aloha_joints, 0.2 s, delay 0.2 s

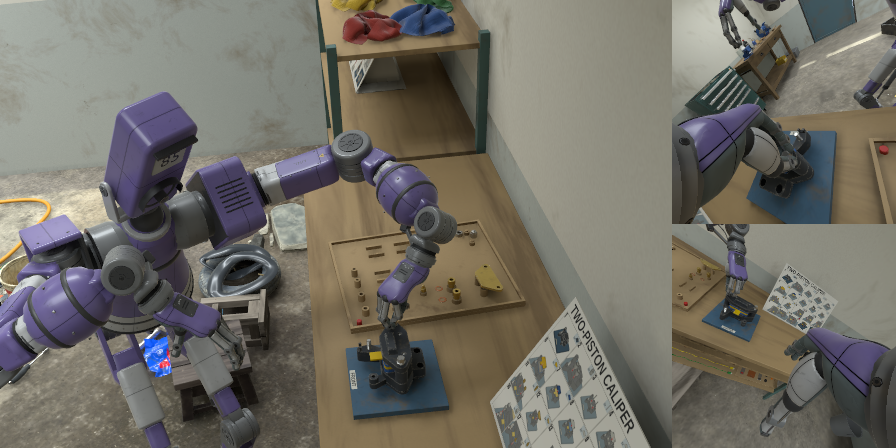R joints 130 42 -65 111 -88 81 -156, 482 -55 1089, 0 1 -100, 67 74 1, 96, tips 15 -12 123, 21 106 124, 4 106 125, -13 107 122. L joints -17 111 39 82 146 -73 -86, 481 359 942, 0 -6 -100, -14 99 -6, 8, tips 21 -36 124, 24 -57 125, 6 -60 125, -10 -43 56. Torso joints 344. Base. Camera 1479 -371 2014, -71 43 -55, 56 83 -7
[-0.303, 1.937, 0.683, 1.438, 2.554, -1.280, -1.496, 0.08, 0.021, -0.036, 0.124, 0.024, -0.057, 0.125, 0.006, -0.060, 0.125, -0.010, -0.043, 0.056, 2.263, 0.735, -1.133, 1.942, -1.542, 1.422, -2.717, 1.00, 0.015, -0.012, 0.123, 0.021, 0.106, 0.124, 0.004, 0.106, 0.125, -0.013, 0.107, 0.122, 0.344, 0.000, 0.000, 0.000]

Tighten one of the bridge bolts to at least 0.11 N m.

[0.113, 1.621, 0.501, 1.876, 1.880, -0.941, -0.390, 0.21, 0.016, -0.029, 0.124, 0.023, -0.065, 0.125, 0.006, -0.066, 0.125, -0.010, -0.040, 0.061, 2.263, 0.735, -1.133, 1.942, -1.543, 1.422, -2.717, 1.00, 0.015, -0.012, 0.123, 0.021, 0.106, 0.124, 0.004, 0.106, 0.125, -0.013, 0.107, 0.122, 0.344, 0.000, 0.000, 0.000]
